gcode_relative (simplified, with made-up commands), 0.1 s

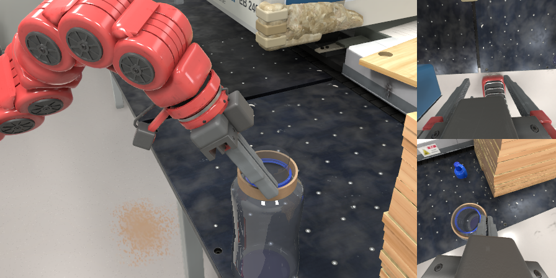R 644 -442 1110, 50 -21 -84, -47 -88 -6, 3. L 710 78 1223, 0 0 -100, 0 -100 0, 80. Camera 404 -837 1484, 32 77 -55, 91 -40 -4

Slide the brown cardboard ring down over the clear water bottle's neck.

T1 G91 G1 X0.0 Y0.0 Z0.0 A0.0 B0.0 C0.0 S17.5
